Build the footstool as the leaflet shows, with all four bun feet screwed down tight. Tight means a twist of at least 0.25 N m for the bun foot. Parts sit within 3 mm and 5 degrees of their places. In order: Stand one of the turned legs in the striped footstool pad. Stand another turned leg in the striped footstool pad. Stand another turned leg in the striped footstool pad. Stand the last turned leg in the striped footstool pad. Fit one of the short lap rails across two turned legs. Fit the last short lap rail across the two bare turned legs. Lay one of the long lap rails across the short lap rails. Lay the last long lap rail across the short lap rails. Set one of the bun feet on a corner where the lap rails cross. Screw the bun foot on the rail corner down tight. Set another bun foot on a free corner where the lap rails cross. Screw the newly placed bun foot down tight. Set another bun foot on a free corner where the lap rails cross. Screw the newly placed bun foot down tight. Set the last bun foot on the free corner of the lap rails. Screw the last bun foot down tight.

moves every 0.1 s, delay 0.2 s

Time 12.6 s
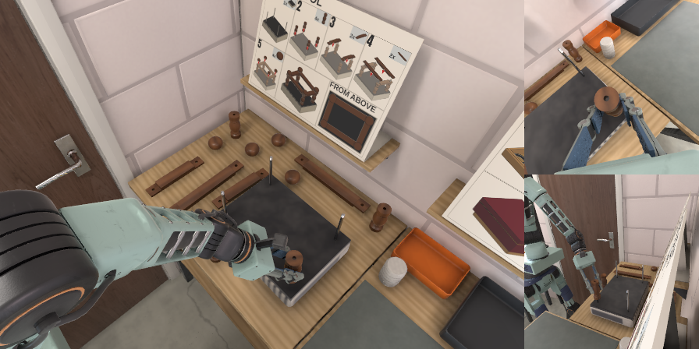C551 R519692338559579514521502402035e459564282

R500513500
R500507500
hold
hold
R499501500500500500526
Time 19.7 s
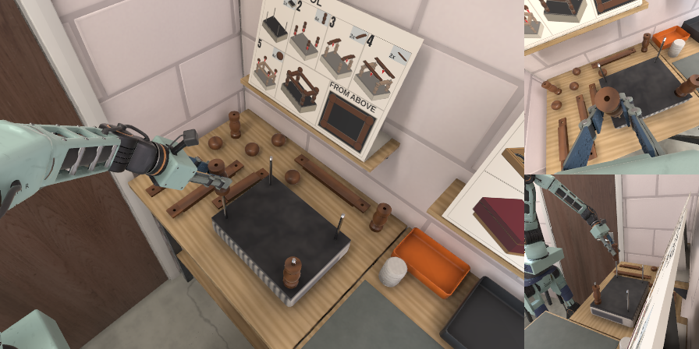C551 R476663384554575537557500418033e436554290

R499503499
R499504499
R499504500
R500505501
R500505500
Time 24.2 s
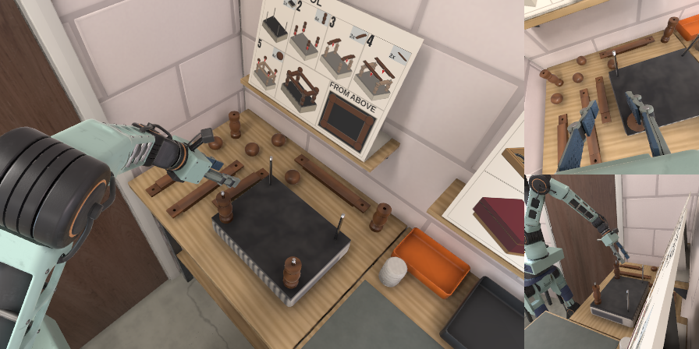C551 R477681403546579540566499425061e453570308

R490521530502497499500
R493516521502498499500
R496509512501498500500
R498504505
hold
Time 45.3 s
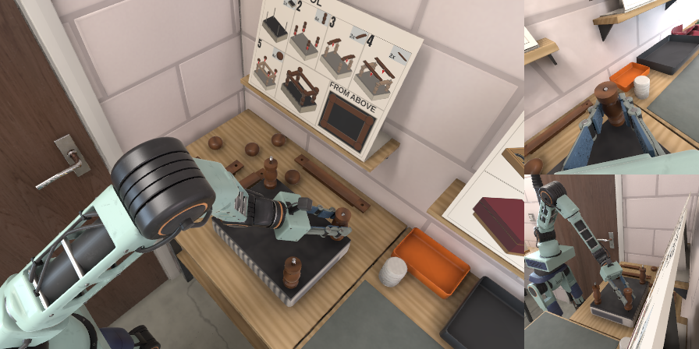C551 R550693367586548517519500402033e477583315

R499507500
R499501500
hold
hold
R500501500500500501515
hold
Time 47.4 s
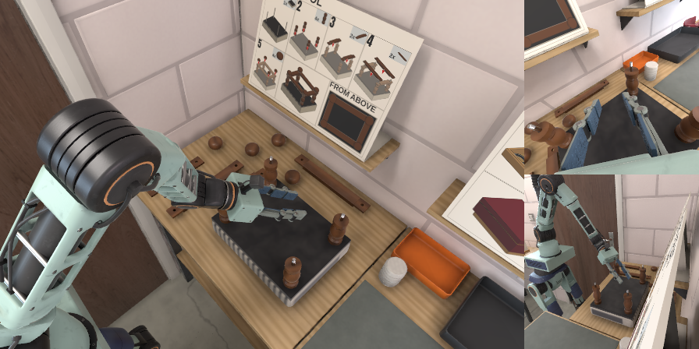C551 R515683382577558527533499406048e459567318

R462507537498491505500
R463511538497490505500e499508517
R463516538497490505500e503512518
R465520534498490504500e504516521
R464525530498490503500e505519523
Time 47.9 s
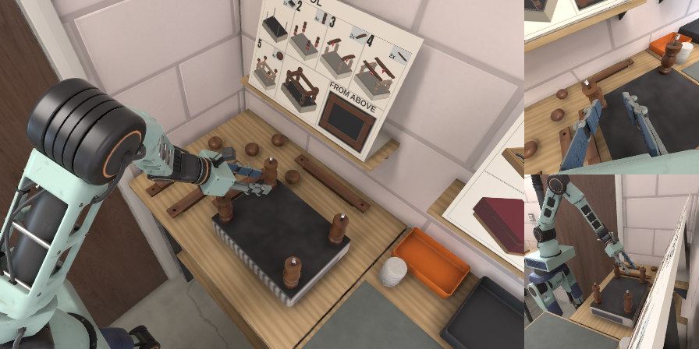C551 R496687401567566535548498412048e457571327

R468531524498490503500
R473535518499491502500
R484532511500493501500
R494525507
R500515505
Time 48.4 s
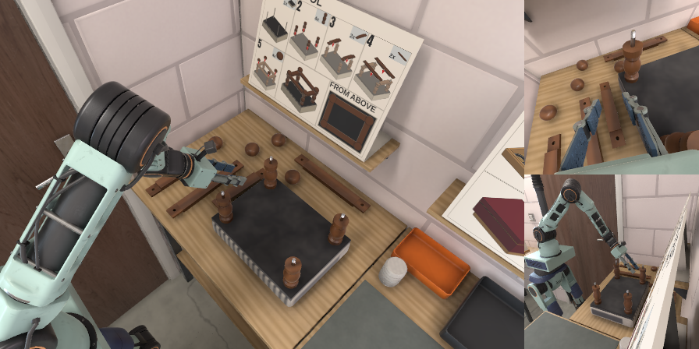C551 R479703415557570543562498422048e460583340

R501506502500499501500
R501501500
hold
hold
R502505502
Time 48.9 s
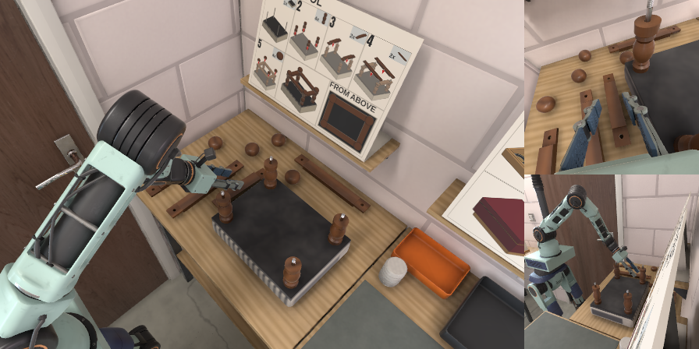C551 R479709417555571545564499423048e462586342

R504511503501500500500
R506517505
R507521507501500500500
R507521508
R507519506e509520506
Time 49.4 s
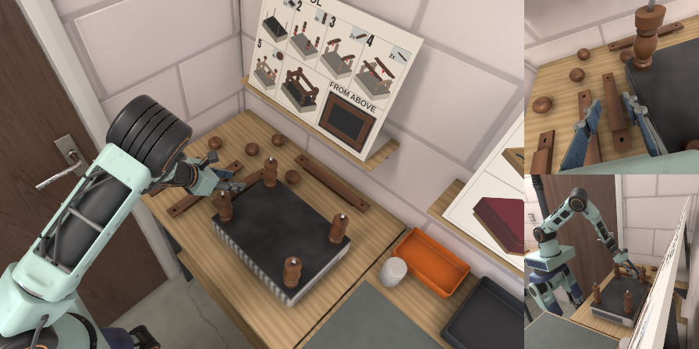C551 R481714418555570545564499423048e465593345

R506515505
R505511504
R502506502
hold
hold
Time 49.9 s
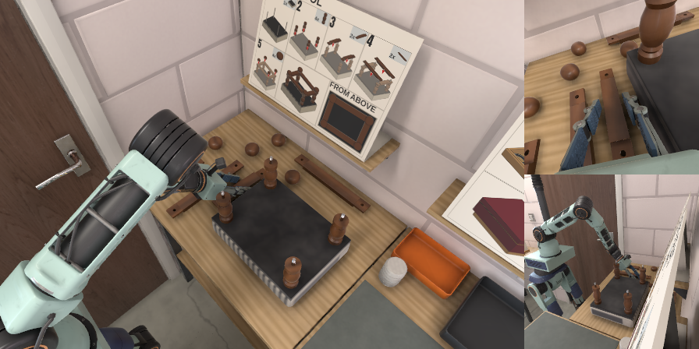C551 R484723421555570545564500423048e468600347

hold
hold
R500500500500500500460
R500500500500500500460
R500500500500500500460
R500500500500500500464
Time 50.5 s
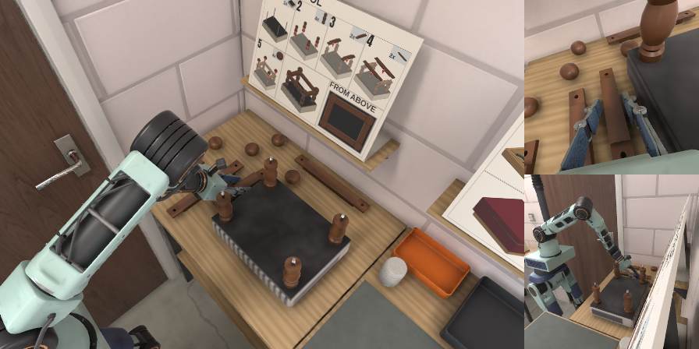C551 R484723421555570545564500423036e468600347

hold
hold
R501496500
R501488500
R501476500
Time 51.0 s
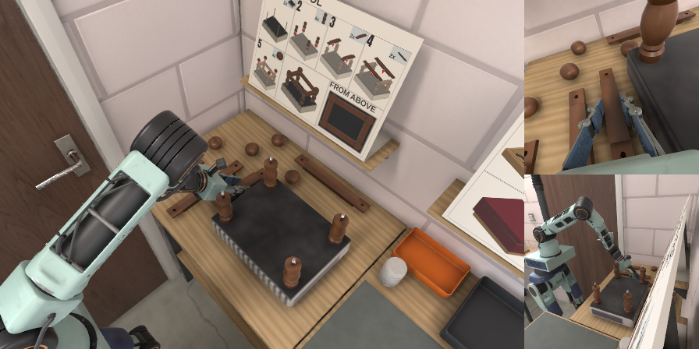C551 R485722421555570545564500423035e467600347

R502465500
R504457499500499500500
R506451498500498500500e488461475
R508448495e485460471
R509449492500498500500e482460469
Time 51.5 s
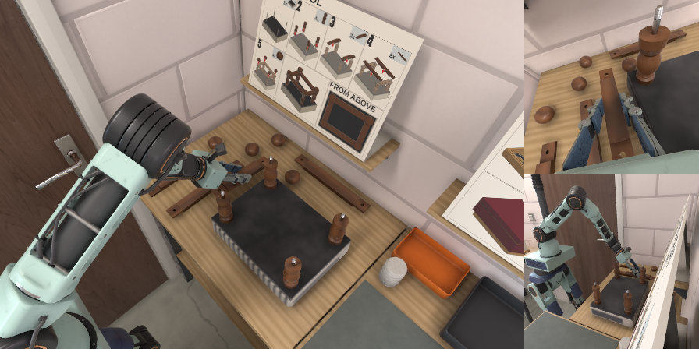C551 R486703421554570547565500424035e462583338

R511451488e479462466
R515452485500498501500e477465465
R518457481499498501500e477469465
R520465477499499501500
R522472472
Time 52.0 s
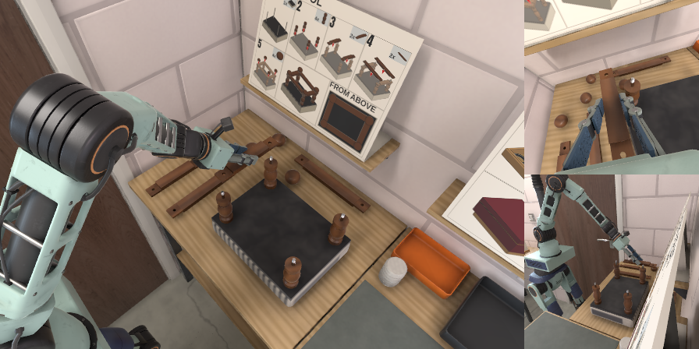C551 R493676413552571548568500427035e450563320

R525477467499499501500
R529482462499500502500
R530487459499500502500
R530492458499500502500
R531496457500501502500
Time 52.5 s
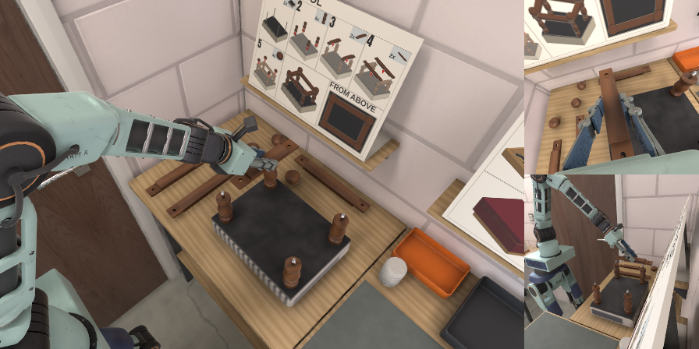C551 R507664394549573548569502428035e440554305

R529499459
R527502461501500501500
R524503463502500500500
R524504464
R526504462503501500500
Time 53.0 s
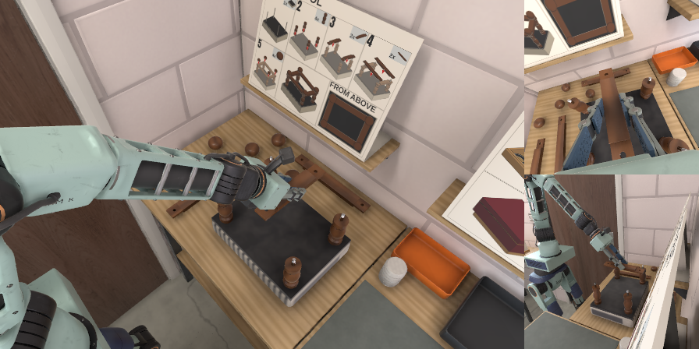C551 R521664372547573549569504427035e444554291

R524507464504500500500
R523510466503500499500
R518512474503501499500e520520462
R510514485502501499500
R505510493
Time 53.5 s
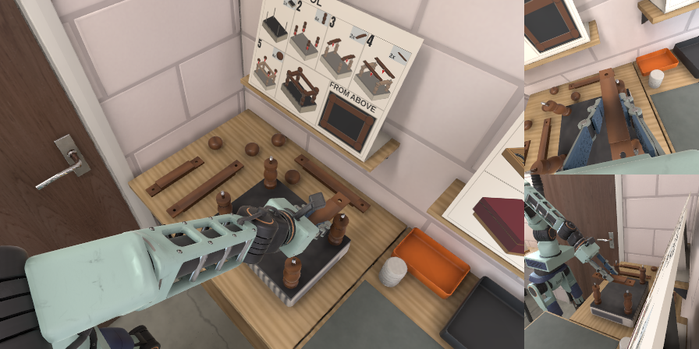C551 R533669354548570552568507427035e455563267

hold
hold
hold
R499502499
R499504499499500499500
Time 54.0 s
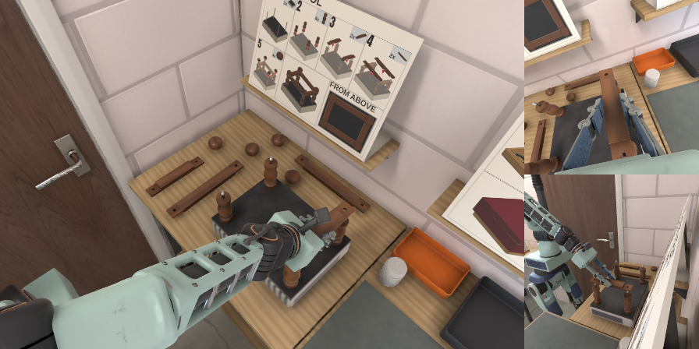C551 R535671352549570552568507427035e458566263

R499504499
R499505500
R500505500
R500505500
R500505500
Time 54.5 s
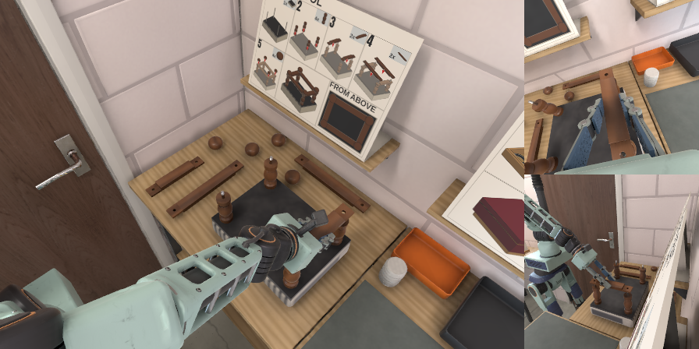C551 R534674351550570552568506427035e460568262

R501505499
R501504499
R501504499
R500505500499500499500
R499505500498500498500
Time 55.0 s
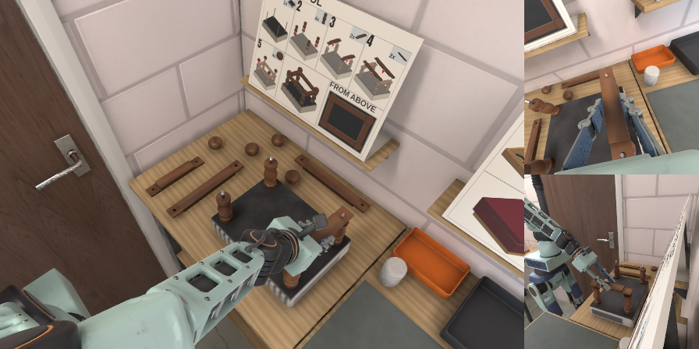C551 R535676351550570552568506427035e462570260

R499505501498500498500
R499505502498500498500
R499505502498500498500
R499505501498500498500
R499504500
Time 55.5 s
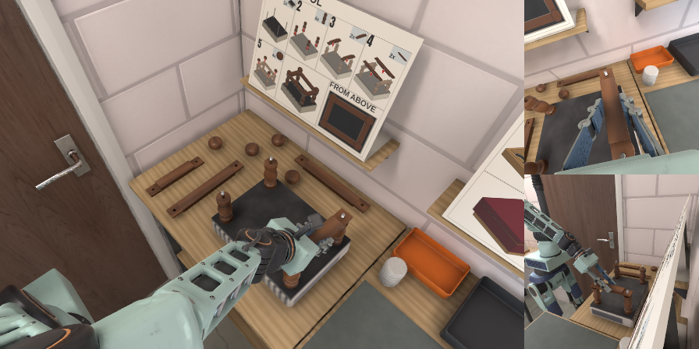C551 R534679352552570549568501427035e465572260

R499504500
R499503500
hold
hold
R500500500
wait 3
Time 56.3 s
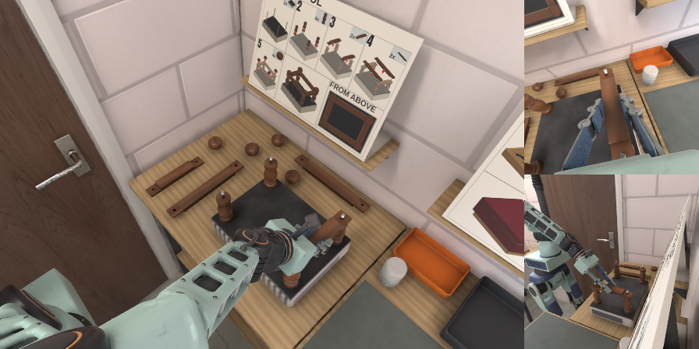C551 R534681352553570548568499427035e466573260

R500500500500500500523
hold
hold
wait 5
R500499500
R497494498
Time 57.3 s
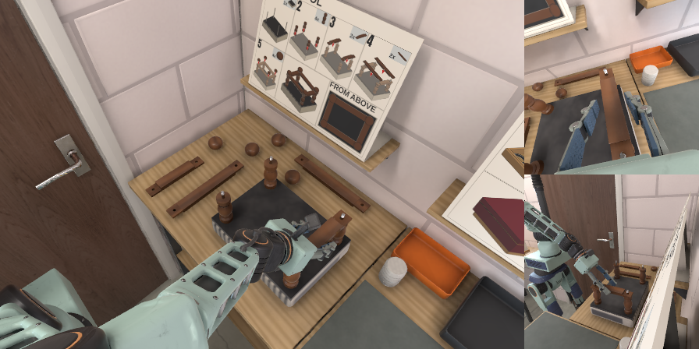C551 R534681352553570548568499427058e466573260

R493487496
R483479499498500501500
R473477506497499503500
R467487523496499504500
R466500536495499505500
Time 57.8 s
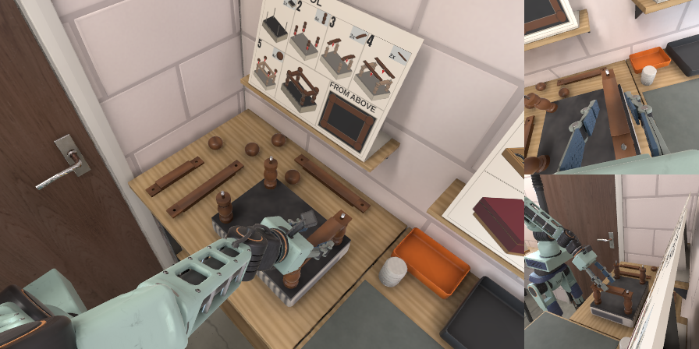C551 R529674351552571547568499427058e454562266

R466508543495498505500
R466509543496498504500
R465510541496499504500
R464511539496499504500e501502533
R464511539496499504500
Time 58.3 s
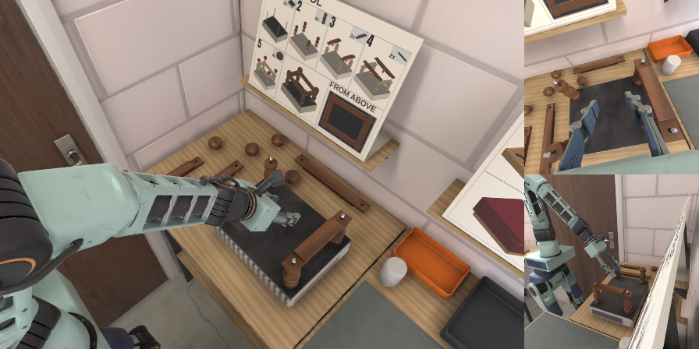C551 R510675372545578543570499429058e448556293

R463512538497499504500
R462512538497499504500
R460513537497499504500e514514526
R459513535497500503500e513515528
R458514533497500503500
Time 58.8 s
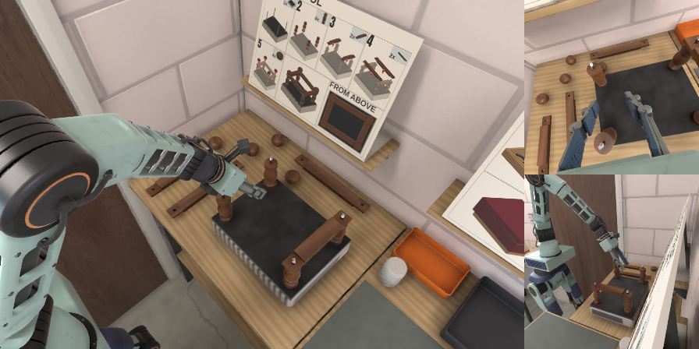C551 R490681394538584538571500430058e454561308

R457514531498500503500
R456514528498500503500
R455515527498500502500
R454516525499501501500e496518536
R453517523499501500500
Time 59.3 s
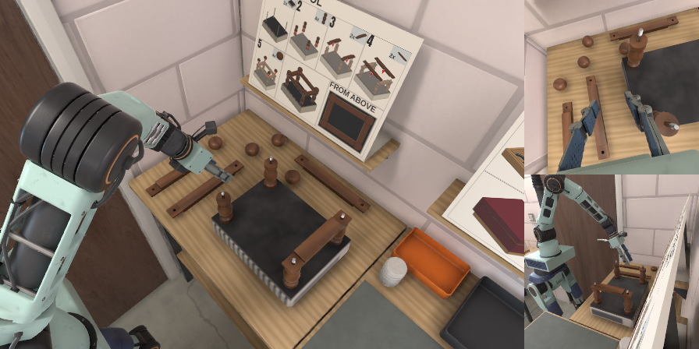C551 R467689411533588533571500429058e456569326

R452516521500501500500
R451516520501501499500
R453516518502501498500
R456517516502501498500e480520533
R461518515502501498500e482521530
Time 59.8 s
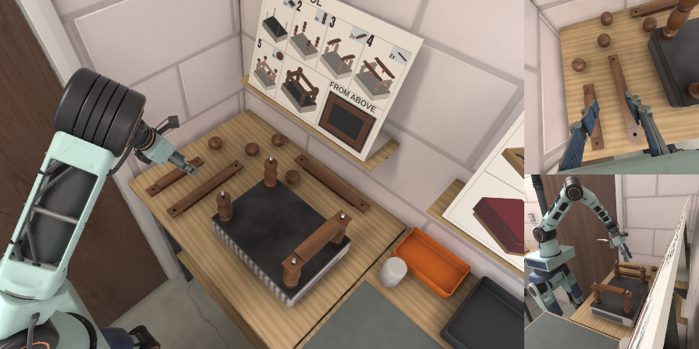C551 R441698423535588532569499428058e448579346

R475518511502500498500
R489516507
R496510503
hold
R500500500
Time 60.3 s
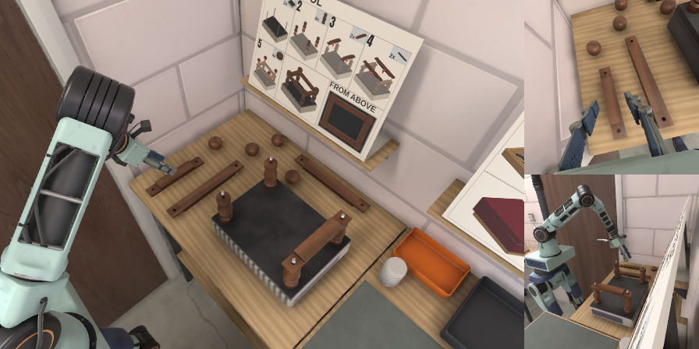C551 R426708430538586533568498427058e441588358

hold
hold
R501505501501500500500
R502511503
R503518505
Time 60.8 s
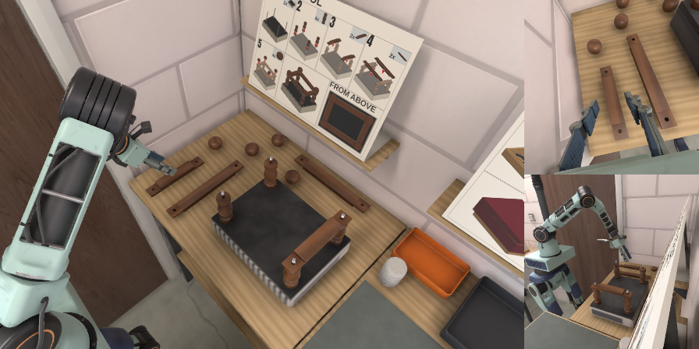C551 R426708430538586534568499427058e442588358

R504522507501500501500
R505523506
R505519504
R504515504e504514505
R503512503
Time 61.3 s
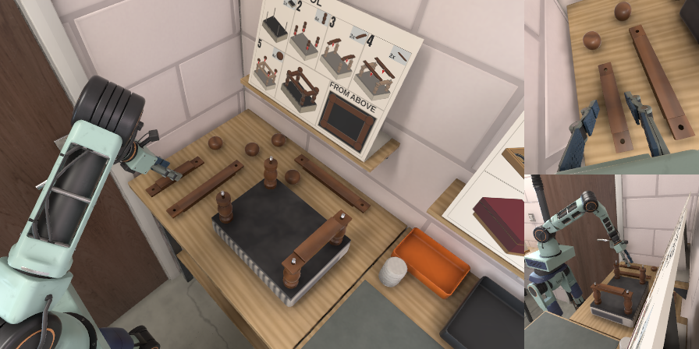C551 R429719433538586535568500427058e442596362

R502507501
hold
hold
hold
R500500501500500500460
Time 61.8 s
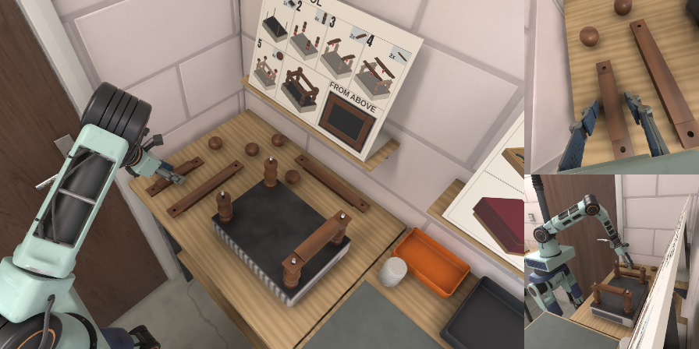C551 R430723434537586535568500427058e443599363

R500500501500500500460
R500500500500500500460
R500500500500500500460
R500499500500500500464
hold
R500498500
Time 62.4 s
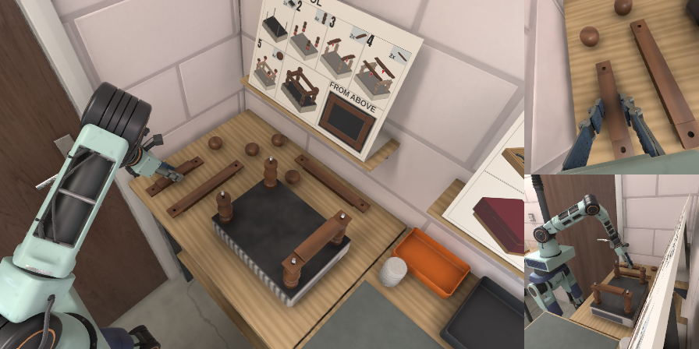C551 R430723434537586535568500427035e443599363

R500493500
R502484499
R507474496
R513466493
R522463488
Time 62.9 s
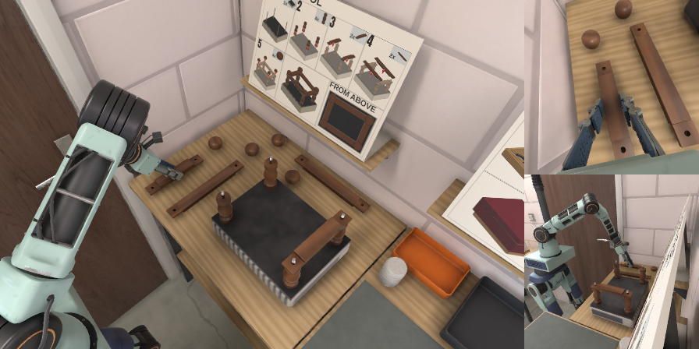C551 R430718434537586535568500427035e444594360

R530464484499499500500e516469468
R534467481e516471466
R536469480e512472464
R536470480e509474463
R537471480e507476463
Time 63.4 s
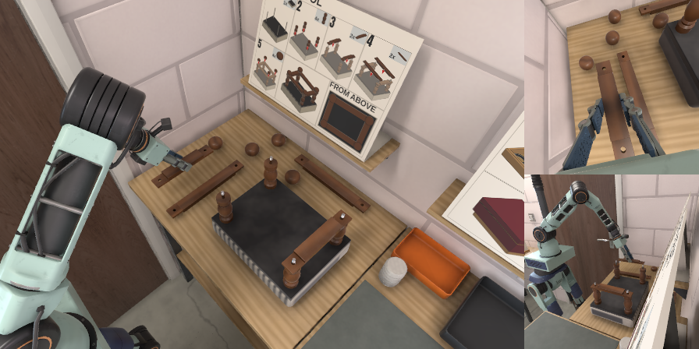C551 R445699425537586535569500428035e450577342

R538471480499500499500e504477463
R538472479499499499500
R539473479
R538474479499500499500
R539475479498501498500
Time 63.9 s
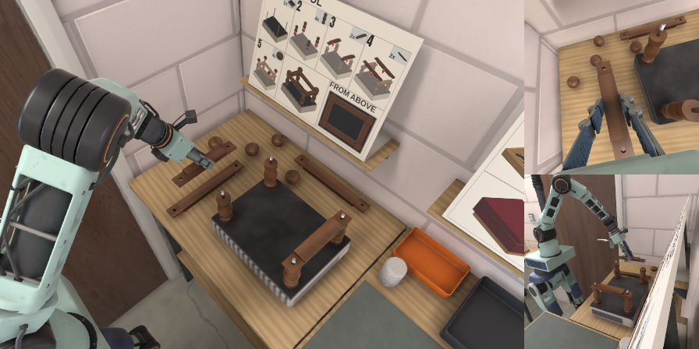C551 R465683414537586535570499428035e451564321

R538477479498501498500
R537481479498501498500e502494476
R533486481498501498500
R524496487498501498500
R513505493
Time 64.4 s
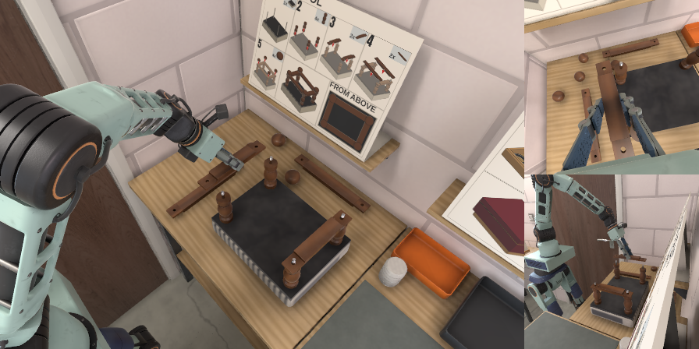C551 R488670401540586532569495428035e451559307

R506506497499501499500
hold
hold
hold
R501501500
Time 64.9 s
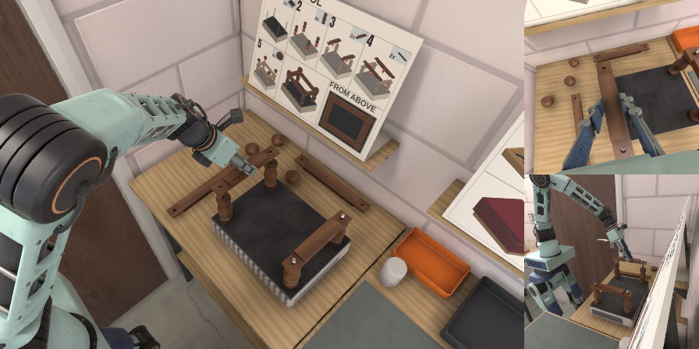C551 R491671399541586530568493427035e452560307

R501502500500500499500
R502503499500501498500
R501504499
R500505500
R500506500
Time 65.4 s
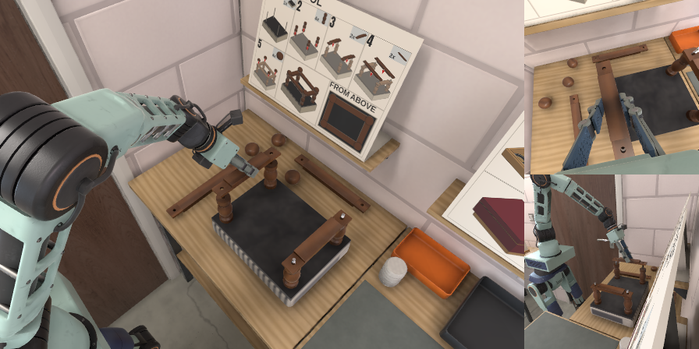C551 R492673399543585530567491427035e452560308

R500505500
R499504501
R498504502
R499505501
R499505501
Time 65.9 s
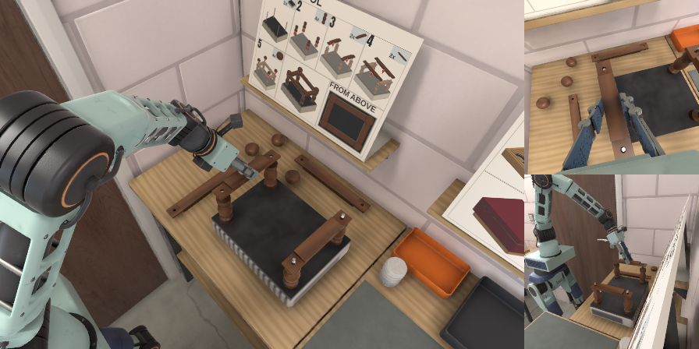C551 R491675399543585529567491427035e453561310

R499505500501500501500
R500505500502500502500
R500506499503500503500
R501505499503500503500
R501505499502500502500
